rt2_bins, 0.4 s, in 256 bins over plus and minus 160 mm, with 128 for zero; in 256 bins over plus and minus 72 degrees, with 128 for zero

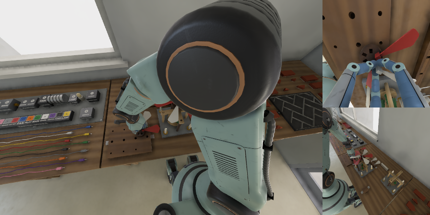R 279 290 71, 7 -5 -100, 83 -56 8, 1, tips 0 -6 144, 8 4 146, -10 3 147. Base. Camera 41 200 671, 50 -7 -86, -15 -99 0

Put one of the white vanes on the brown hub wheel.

0 128 128 126 129 131 128 255 128 128 128 128 128 128 128 128 128 128 128 128
